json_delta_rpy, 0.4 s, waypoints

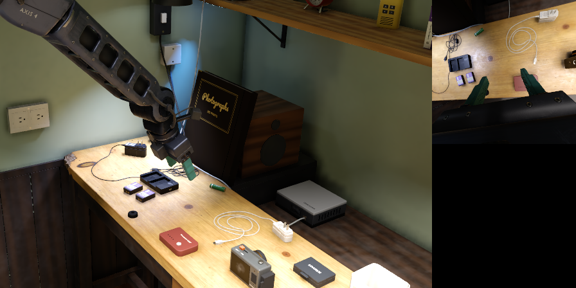R 700 632 182, 23 40 -89, 77 -63 -8, 69. Camera 953 -601 799, -12 91 -40, 99 16 5

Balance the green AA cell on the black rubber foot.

{"arm": {"position": {"x": 37.0, "y": 153.6, "z": -58.3}, "rotation": {"roll": 5.3, "pitch": -9.3, "yaw": 17.2}, "grip": 0.64}}
